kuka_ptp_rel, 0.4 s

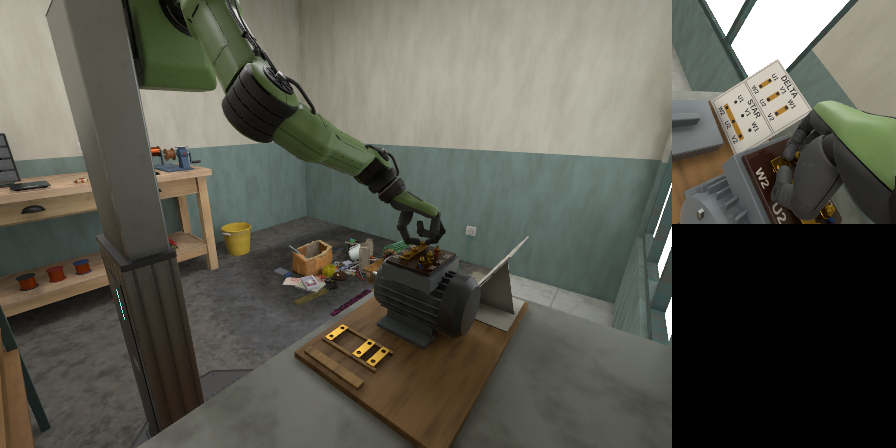R joints -23 49 93 -58 77, 334 -546 190, -4 -17 -98, 59 -80 12, 1, tips 17 35 105, 18 59 108, 7 43 66, -10 41 58. Torso joints 944. Base. Camera -271 -861 469, 68 66 -32, 70 -72 -1

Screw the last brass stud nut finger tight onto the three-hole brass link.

PTP_REL {A1 11.67, A2 -6.67, A3 -4.84, A4 -21.94, A5 19.28}
GRIP(0.0)
SET_middle({middle_x 0.0, middle_y 1.0, middle_z -1.9})
SET_ring({ring_x 0.0, ring_y 0.9, ring_z -1.0})
